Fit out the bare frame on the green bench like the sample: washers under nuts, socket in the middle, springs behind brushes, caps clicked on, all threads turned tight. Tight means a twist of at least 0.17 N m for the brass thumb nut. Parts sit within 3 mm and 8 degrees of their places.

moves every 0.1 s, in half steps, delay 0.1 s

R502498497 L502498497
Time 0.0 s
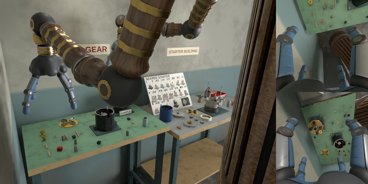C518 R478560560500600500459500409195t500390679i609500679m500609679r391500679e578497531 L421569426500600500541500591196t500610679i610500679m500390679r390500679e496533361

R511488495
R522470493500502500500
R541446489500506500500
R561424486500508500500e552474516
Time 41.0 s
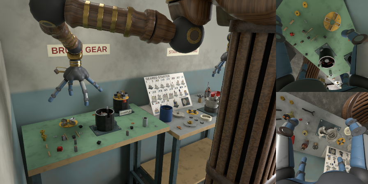C518 R677579618500600500402500483195t500390679i609500679m500609679r391500679e738544541 L422593500500600500433500574175t500595679i646500658m500401680r354500658e438486404

L513516446500480500500t500497500m500510499e510500461
L510520446500476500500t500495500m500511500e510504461
L509524448501474498500t500493500m500512500e509508465
L508526450501476498500t500493500m500512500e510506464
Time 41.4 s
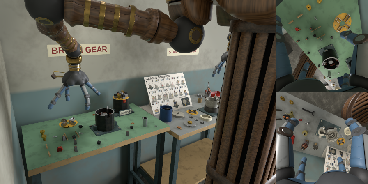C518 R677578618500600500402500483195t500390679i609500679m500609679r391500679e738544541 L424597489499600500421499562157t500590679i646500658m500413679r354500658e440485395

L506526448500476500500t500493500m500512500
L505526450500476500500t500493500m500512500
L501528452500476500500t500493500m500512500
L498530450498476499500t500492500m500512500
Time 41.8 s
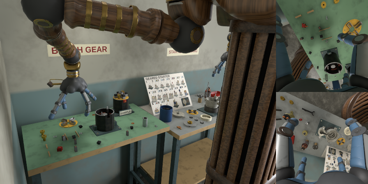C518 R677579618500600500402500483195t500390679i609500679m500609679r391500679e738544541 L425603478500600501411499546134t500581679i646500658m500428679r354500658e443487386

L497528452498476499500t500492500m500512500
L494528452500476500500t500492500m500512500
L491530453500476500500t500491500m500512500e511510473
L488532453500476500500t500489500m500512500
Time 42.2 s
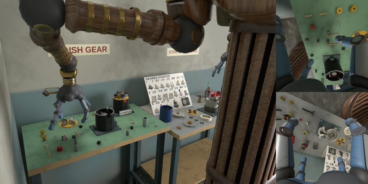C518 R677579618500600500402500483195t500390679i609500679m500609679r391500679e738544541 L424610468500600500404500529110t500571679i646500658m500441679r354500658e445490379

L484530455500476500500t500488500m500512499
L482530456500476500500t500488500m500512494
L478528458499476502500t500488500m500512490
L478530458499478502500t500488500m500511487
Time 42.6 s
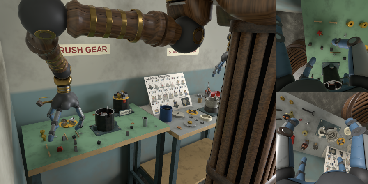C518 R677578618500600500402500483195t500390679i609500679m500609679r391500679e738544541 L420616458500600500401500511081t500557679i646500658m500456676r354500658e448494373

L474530460500482500500t500487495m500512489
L472528464502486501500t500487490m500511494e506516487
L479526474t500489487m500509497
L487524484499498502500t500489488m500504499
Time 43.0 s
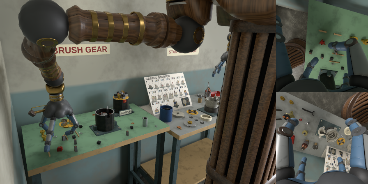C518 R677578618500600500402500483195t500390679i609500679m500609679r391500679e738544541 L414623451500600501400500498050t500540672i646500658m500470664r354500658e450498369

L494518491t500489493m500503499
L499510497m500501500
Lt500495499
Lt500505503i499500501m500504498r501500501
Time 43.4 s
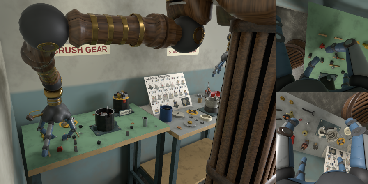C518 R677579618500600500402500483195t500390679i609500679m500609679r391500679e738544541 L413627449500600500400500498034t500528663i646500658m500474663r354500658e450501369

Lt500508503i501500500m500501500r499500500
Lt500501499
Lt500495497m500501500
Lt500488494i497500503m500508495r503500503
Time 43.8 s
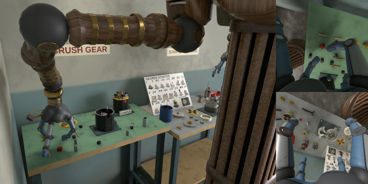C518 R677578618500600500402500483195t500390679i609500679m500609679r391500679e738544541 L413627449500600500400500498037t500532664i646500657m500475662r354500657e450501369

L502500501t500496500i500500499m500499501r500500499
Lt500499501i501500499m500497501r499500499
hold
L501498498
